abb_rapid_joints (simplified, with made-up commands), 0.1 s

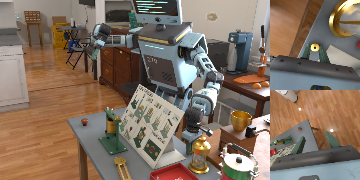R joints 105 53 -58 123 -109 102 93, 497 -248 344, 50 -1 -87, -44 -86 -25, 70. L joints 80 55 -64 51 -103 77 80, 528 575 18, -1 -1 -100, 100 -5 -1, 27. Torso joints 436. Base. Camera 1539 1134 765, -68 -64 -35, -69 72 2
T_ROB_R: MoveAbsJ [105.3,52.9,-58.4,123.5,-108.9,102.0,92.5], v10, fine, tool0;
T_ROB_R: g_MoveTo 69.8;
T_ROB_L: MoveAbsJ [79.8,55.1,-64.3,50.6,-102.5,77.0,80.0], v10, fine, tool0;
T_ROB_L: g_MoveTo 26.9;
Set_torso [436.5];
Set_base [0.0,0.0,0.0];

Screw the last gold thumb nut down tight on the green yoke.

T_ROB_L: MoveAbsJ [79.9,55.4,-64.3,51.1,-102.5,77.3,80.2], v20, fine, tool0;
T_ROB_L: g_MoveTo 0.2;
Set_base [0.0,-0.2,0.0];
